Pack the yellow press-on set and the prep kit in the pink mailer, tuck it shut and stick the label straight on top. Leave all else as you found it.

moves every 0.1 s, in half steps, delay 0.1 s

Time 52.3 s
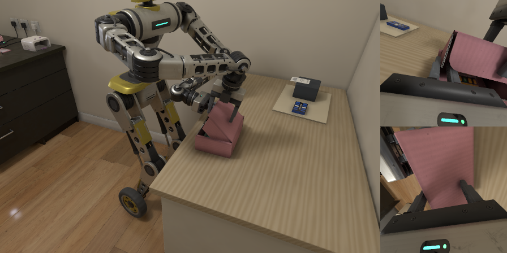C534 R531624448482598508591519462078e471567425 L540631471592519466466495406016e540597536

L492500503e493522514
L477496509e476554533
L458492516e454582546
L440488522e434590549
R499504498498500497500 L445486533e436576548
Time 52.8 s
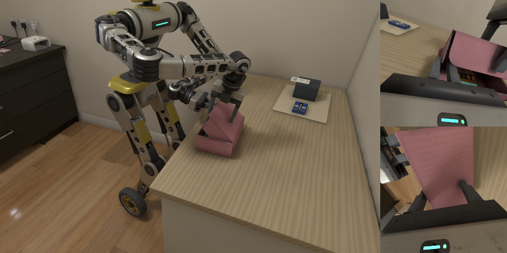C534 R531624448483598507591519463078e471567425 L535630472592520466466495406016e535607542

R497508499496500491500 L466486542e459552550
R494516499492500481500e468500478 L503488554e486536565
R492524498488500472500e454502471 L538490563e503528590
R491528497486500466500 L561492572e509520610
R490530500486500466500 L568492575e504514616
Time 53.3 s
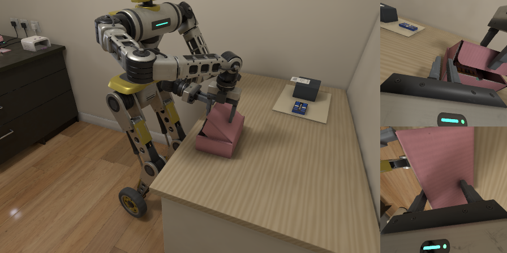C534 R530626448496600501593505462079e465567422 L531627485592520466466495406016e527621559

R493526500489500469500 L559492566e498508603
R494522502491500477500 L546494551e494502577
R496514501497500488504 L529498531e495500547
R494508502 L513500513e496500519
R492506503501500504509 Le498500501
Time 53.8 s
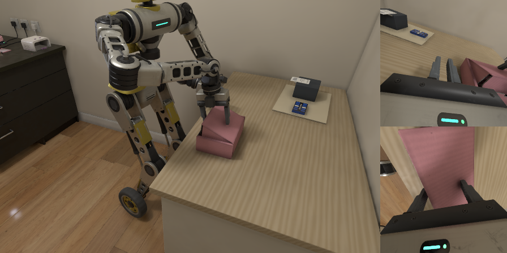C534 R529632448520598492590478463082e455570417 L545625500592520465466495406016e527623583

R489504505504500509500
R489502505506500513506
R486506505506500515500
R489512502507500517500
R492520503509500520500
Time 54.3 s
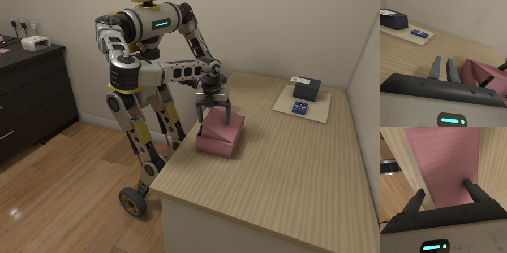C534 R526632449513599495592486463098e456570417 L546625501592519466466495406016e527623584

R494522502509500523497
R498516501507500517500 L500500500
R498512501505500511500
hold
hold
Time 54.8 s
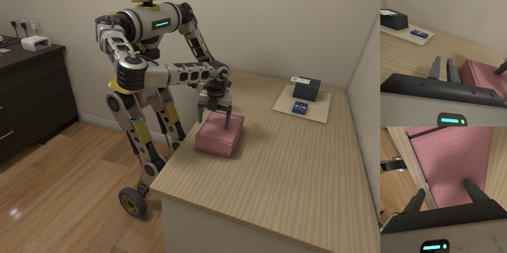C534 R526635449500600501593500462095e460571420 L546625501592519466466495406016e527623584

hold
hold
R497490499 L518500512509502496500
R502472496501500502466 L539500529519504492500
R520452479506498491500 L562496545529508485500
R533444460513498479460 L580496557538512481503e556438575
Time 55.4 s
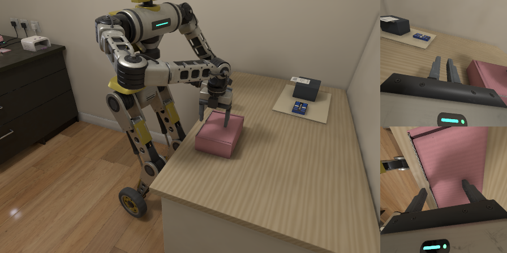C534 R526631449500600501593501463071e460570419 L551625505592519465464505407016e530621588

R543442446517498472460 L588496561543512481500e556424583
R547446444517498472460 L587496564543512481500e545420581
R539458454513498477479 L587496564543512481500e533418577
R527472469510500483500 L587498564544512480500e524416571
R514486485506500491500 L587496564544512480500e515416565
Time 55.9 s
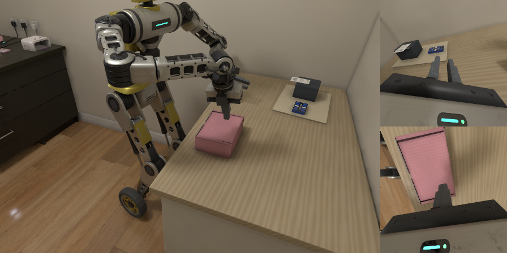C534 R537617436522596515592484463000e454567416 L575624521591516461459547422019e542602609

L587496564543512481503e508420558
L587496564543512481500
L585498565543512481500
L587498564543512481500
L586498562543512481500
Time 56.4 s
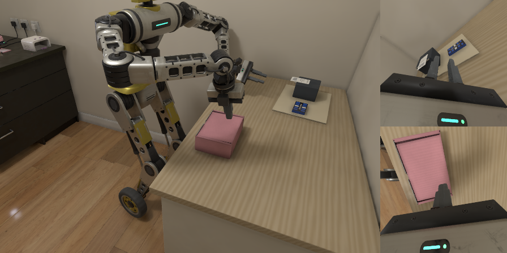C534 R538616435525596516591483463000e453567416 L598623539589515457464581453022e544581624

L586496562543512481500
L584496564543512481503
L587496564541512479500
L583498562541510479500
L566500552533508485500
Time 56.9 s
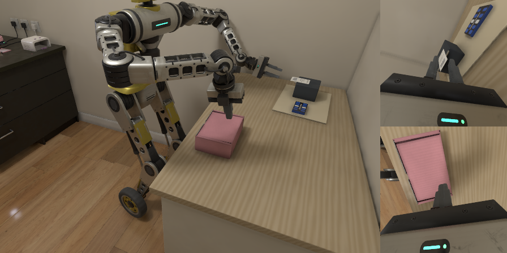C534 R538616435525596516591483463000e453567416 L622622556587516453478597493025e542571629

L546498536525506490500
L525498519
hold
L500502500500500500500
hold
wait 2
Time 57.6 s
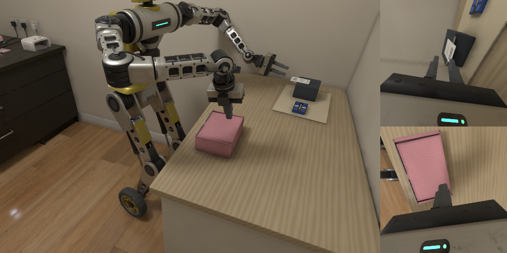C534 R538616435525596516591483463000e453567416 L631622562586517453485598508025e542570630

L505512494
L512524489
L522534485500502500500
L529536483e520528469
L534526479e521526467
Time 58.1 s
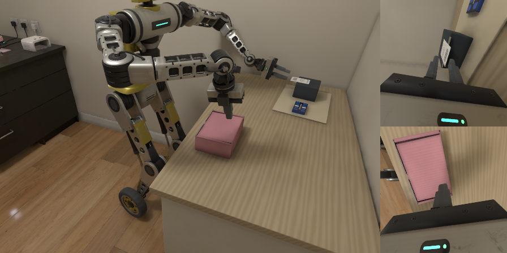C534 R538616435525596516591483463000e453567416 L634628560586517452485598508025e544575627

L537510480
L529504485
L519502489
L510500493
hold
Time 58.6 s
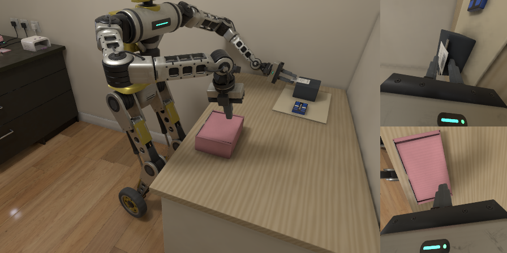C534 R538616435525596516591483463000e453567416 L642630555586517452485598508025e548580620

hold
hold
L501500502500500500475
hold
hold
hold
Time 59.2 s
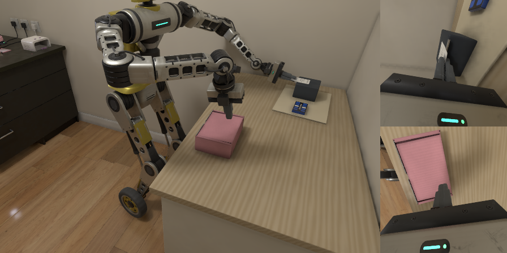C534 R538616435525596516591483463000e453567416 L642629555586517452485599508000e548580619

L500500500
L500490500
L493474493
L480462482
L458466463501498502500
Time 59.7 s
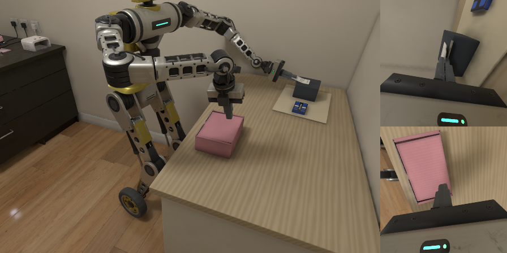C534 R538616435524596516591483463000e453567416 L642628555586517452485598508000e548579620

L438482441502498503500
L423496426503498505500
L419500424503498505500
L419500424502498506500
L421500423502498506500e517514472
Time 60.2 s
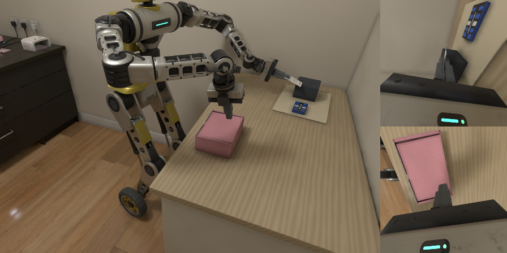C534 R538616435525596516591483463000e453567416 L625622540586521454481598510000e548577621

L421500423502498503500
L421498423502498503500
L419500424503496505500
L419500424502496506500
L419500424501498504500e516540431
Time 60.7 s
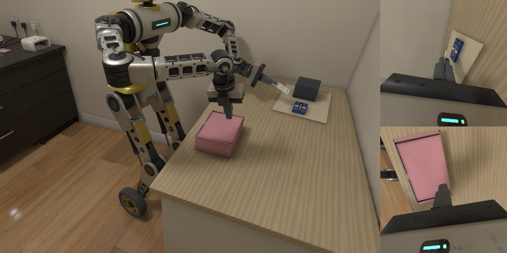C534 R538616435525596516591483463000e453567416 L603622519586526457476596512000e552584611

L421498423502498503500e515538422
L421498423503498505500
L419498424502498506500
L419500424501498504500
L419500424502498503500e487538400
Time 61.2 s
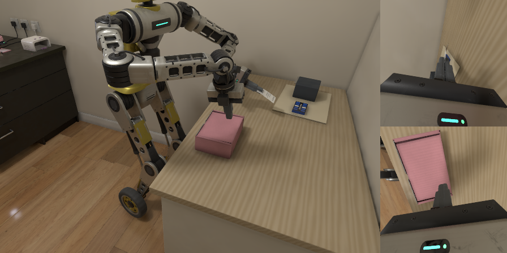C534 R538616435525596516591483463000e453567416 L581622499586531459472595513000e554595590

L419500424503498505500e481532394
L421498423503496505500e472530395
L419498424502498506500e464526397
L419498424501498504500e456520399
L421500426502498503500e450514401
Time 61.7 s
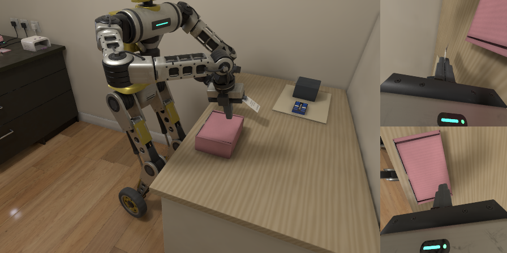C534 R538616435525596516591483463000e453567416 L559622478585536462467593514000e548604562

L419500424503498505500e442508404
L419498424502498506500e435504409
L419498424502498506500e432498414
L429500435
L445500451502498503500
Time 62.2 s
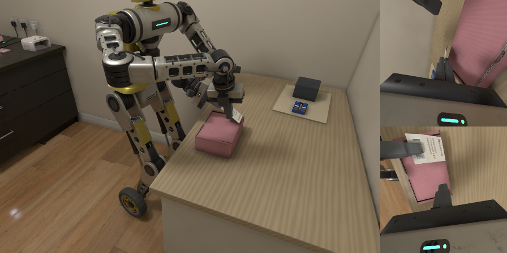C534 R538616435525596516591483463000e453567416 L539622460585540465463592515000e531606536

L465500470
L485500486
L498500497
hold
hold
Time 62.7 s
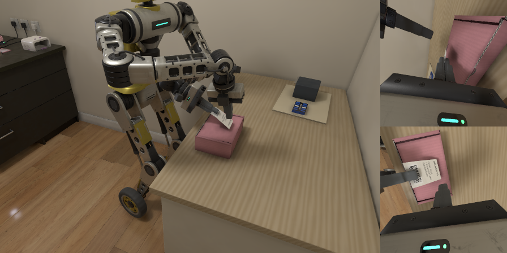C534 R538616435525596516591483463000e453567416 L529621450584542466461591516000e523605528

hold
R503508508 L500516500
R508516519 L500532500
R511526531501500502500 L501540502
R514532539504500502500 L501538502
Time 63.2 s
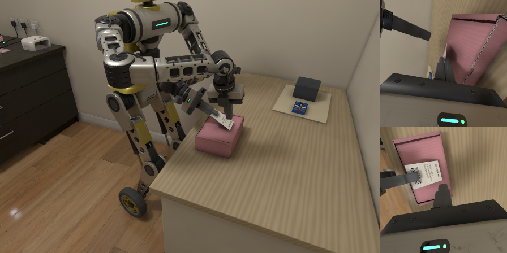C534 R538618436525596516591483463000e454568416 L529625450584542466461591516000e522606529

R515536540504500502500 L501530502
R515536536502500503500 L500518500
R510538525 L500510500
R506540515e510512508
R503538505
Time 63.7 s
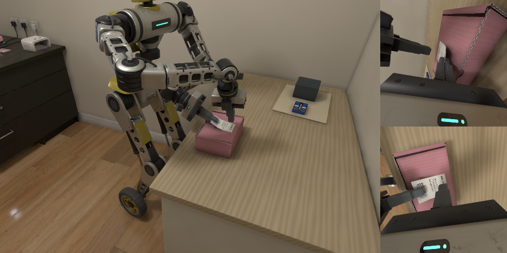C534 R542627446522596518592486463000e460573419 L529632451584542466461591516000e521608530

R501532502
R500522500
R500512500
R500510500
hold
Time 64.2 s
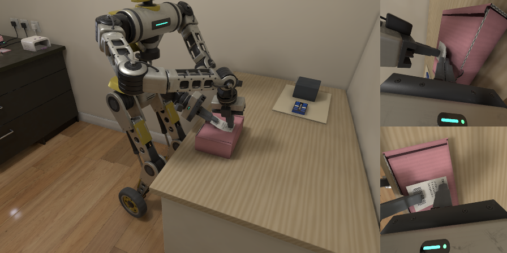C534 R543634447523596518592486463000e460575420 L529632450584542466461591516000e521608530

hold
L499500498500500500510
L499500498500500500509
hold
hold
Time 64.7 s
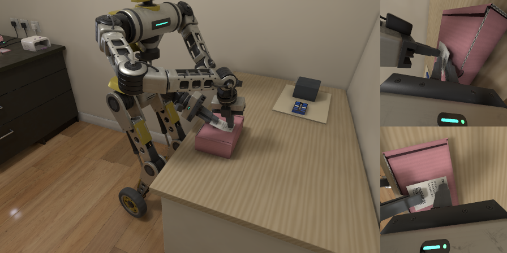C534 R543634447523596518592486463000e460575420 L529632450584542466461591516010e521608530

L494500502
L488500503
L478500510
L469498514
L469486521
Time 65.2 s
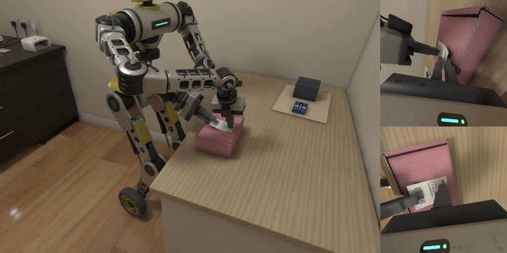C534 R543634447523596518592486463000e460575420 L526632452584542466461591516008e520609530

L479464533
R500502500 L499456552
R498492501 L519460567e530518545
R485486506 L532464580e514544570
R461490514 L536466585e500552582
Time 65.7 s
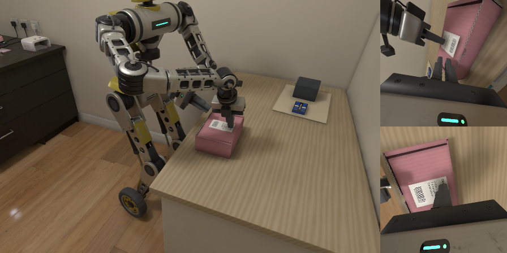C534 R543634447522596518592486463000e460575420 L522624461584542465461591516008e523611536

R458502516 L532472575e495540571
R475514510 L524480554e496524551
R492516503 L517488532502498499500e497512528
R498512501
R500508500
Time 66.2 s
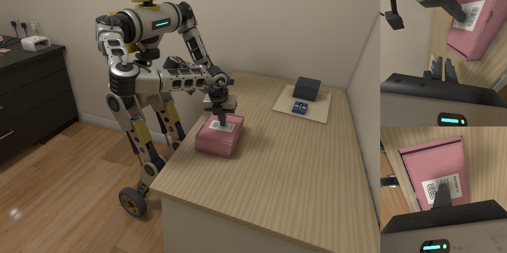C534 R536634449523596518592486463000e455575418 L530617479584542466461591516008e523621552

R500508500501500502500
R500504500
R500496500
R489490505
R470490513
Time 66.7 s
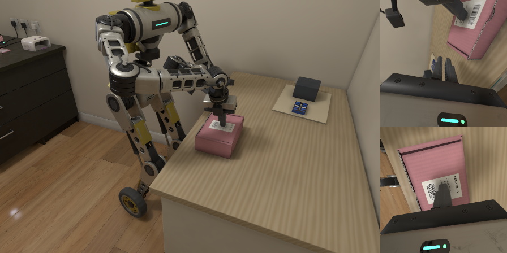C534 R535634449522596519592486463000e455575418 L530617480584542467461591516008e523621552

R463498513
R472508509
R485514506
R495514503
R500510500
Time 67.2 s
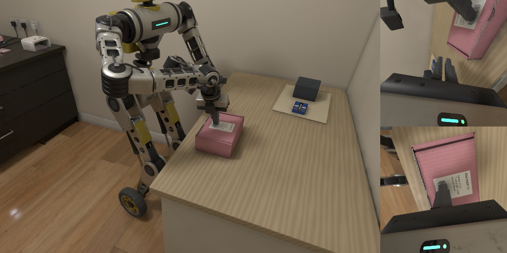C534 R529634452522596519592486462000e449575416 L530617479584542467461591516008e523621552

R500508500
hold
hold
R500492500 L501500502500500500506
R498474497500500500510 L500500500500500500510
R492452484500500500509 L500500500
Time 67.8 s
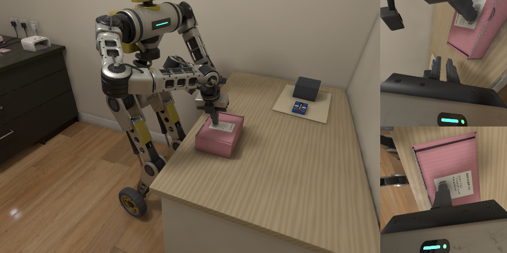C534 R529634452522596519592486463000e449575416 L530617480584542466461591516014e523621552

R479440469500500500521e473464485 L500500500500500500512
R469442451 L500500500
R460450438500500500513 L500500500500500500507
R458452434
R459454436500500500506 L500500500500500500503
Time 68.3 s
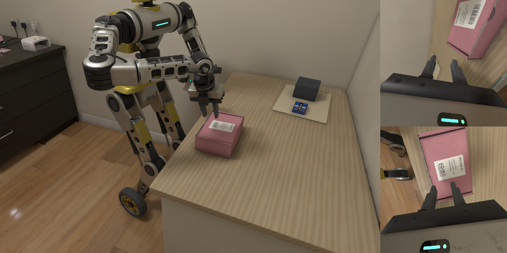C534 R521619440522596519592486462034e440568412 L530617480584542466461591516037e523621552

R467466452
R479478469
R490490482 L500500500
hold
R500500500
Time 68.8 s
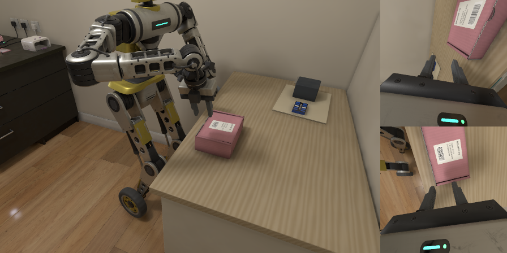C534 R515612431523596519592486462040e431565411 L530617480584542466461591516040e523621552

hold
L501500502
L506498513e494508516
L514496527e488516532
L524492546e488522554
L534490564e489524573
L538488573e484522583
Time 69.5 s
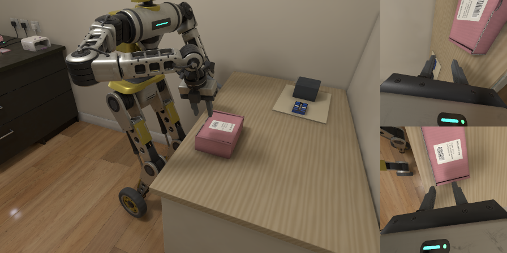C534 R515612431523596519592486462040e431565411 L533616485584543466461591516040e522624558

L537488572e480518581
L528490556e478514563
L519494535e478510542
L510496518e485506520
L503500505
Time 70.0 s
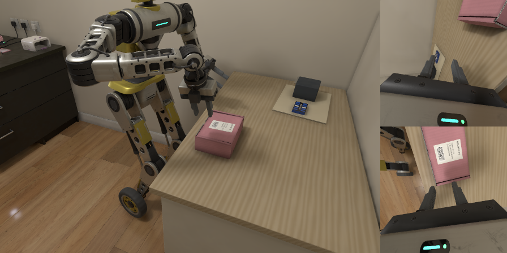C534 R515612431522596519592486462040e431565411 L541613501584542466461591516040e517628577

hold
hold
hold
hold
hold
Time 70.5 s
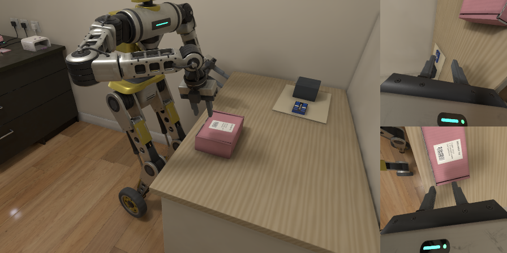C534 R515612431522596519592486462040e431565411 L542613502584542466461591516040e516628577

hold
hold
hold
hold
hold
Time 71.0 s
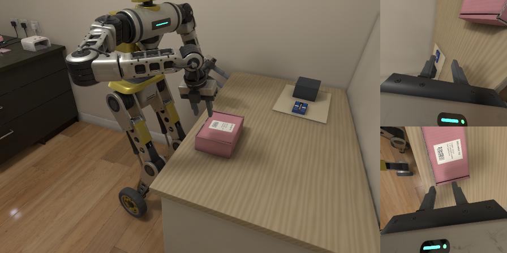C534 R515612431523596519592486462040e431565411 L542613502584542467461591516040e516628577

done
